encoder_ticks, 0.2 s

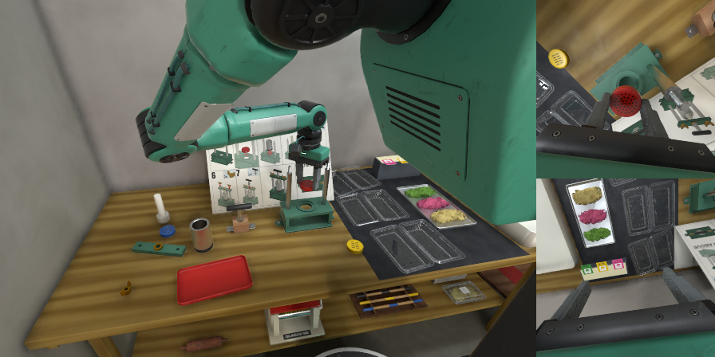R joints 76 49 -79 103 81 -92 53, 583 -258 1126, 0 0 -100, 0 100 0, 110. L joints 47 31 -78 103 55 -86 19, 472 96 911, -5 -2 -100, 76 65 -5, 45. Torso joints 831. Base. Camera -182 326 1346, 84 -14 -52, -17 -99 -2
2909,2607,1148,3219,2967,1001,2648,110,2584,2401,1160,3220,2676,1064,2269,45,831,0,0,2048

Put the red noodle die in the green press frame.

2909,2607,1148,3219,2967,1001,2648,110,2562,2392,1149,3180,2653,1099,2252,30,831,0,0,2048
